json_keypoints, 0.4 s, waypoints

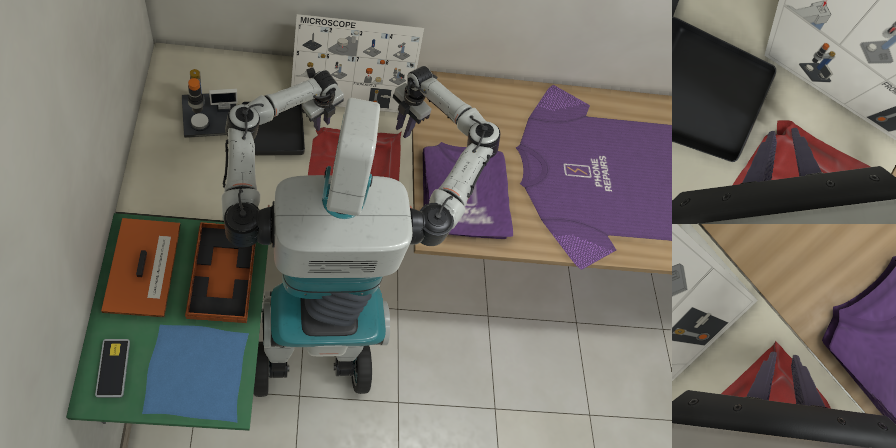R 569 -278 63, 0 0 -100, -82 -57 0, 28. L 589 -3 64, 18 -6 -98, 55 -82 15, 29. Base. Camera -706 199 1789, 47 -12 -88, -5 -99 10
{"right": {"points": [569.2, -277.6, 183.0, 588.9, -264.0, 63.0, 549.3, -291.6, 63.1]}, "left": {"points": [567.8, 4.1, 181.5, 602.3, -23.4, 67.3, 575.7, 16.8, 60.0]}, "base": [0.0, 0.0, 0.000]}

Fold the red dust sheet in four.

{"right": {"points": [496.8, -260.7, 170.1, 523.8, -257.4, 49.8, 468.0, -264.3, 50.3]}, "left": {"points": [515.9, 8.5, 170.6, 548.5, -0.6, 52.2, 497.3, 21.2, 49.5]}, "base": [0.2, 0.0, 0.000]}
